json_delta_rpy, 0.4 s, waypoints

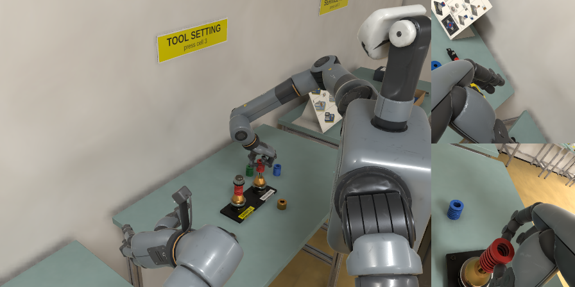R 377 -484 984, 5 -9 -99, -87 -49 0, 14, tips 18 25 108, 26 66 109, 6 45 64, -14 42 56. L 443 259 1309, 32 -90 -30, -80 -43 42, 96, tips 17 13 122, 29 -106 123, 6 -107 125, -18 -107 121. Base. Camera 166 764 1807, 26 -83 -50, -95 -31 1

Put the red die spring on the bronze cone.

{"right": {"position": {"x": 0.4, "y": 0.2, "z": -25.0}, "rotation": {"roll": 0.0, "pitch": -0.1, "yaw": 0.0}, "grip": 0.00, "thumb": {"thumb_x": 3.6, "thumb_y": 16.4, "thumb_z": -7.1}, "index": {"index_x": -1.0, "index_y": -17.0, "index_z": -9.0}, "middle": {"middle_x": 0.0, "middle_y": 0.1, "middle_z": 0.0}, "ring": {"ring_x": 0.1, "ring_y": 0.0, "ring_z": -0.1}}, "left": {"position": {"x": 0.3, "y": -0.2, "z": -0.1}}, "base": {"forward": 0.1, "left": 0.0, "turn_left": 0.0}}
